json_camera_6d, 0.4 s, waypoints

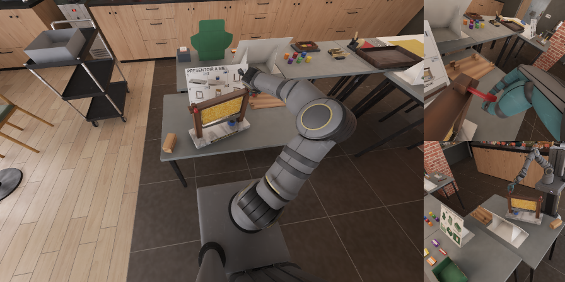R 216 -247 740, -15 20 97, 92 -33 21, 5, tips 13 27 104, 13 52 105, 6 37 53. Base. Camera 772, 0 -55 -84
{"arm": {"position": [0.216, -0.247, 0.740], "rotation": [-0.358, -0.924, 0.131, 0.921, -0.327, 0.210], "gripper": 0.005, "thumb": [0.013, 0.027, 0.104], "index": [0.013, 0.052, 0.105], "middle": [0.006, 0.037, 0.053]}, "base": [0.000, 0.000, 0.000]}

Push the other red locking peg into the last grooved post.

{"arm": {"position": [0.206, -0.266, 0.753], "rotation": [-0.358, -0.924, 0.131, 0.921, -0.327, 0.210], "gripper": 0.000, "thumb": [0.014, 0.039, 0.100], "index": [0.014, 0.040, 0.101], "middle": [0.006, 0.037, 0.054]}, "base": [0.000, 0.000, 0.000]}
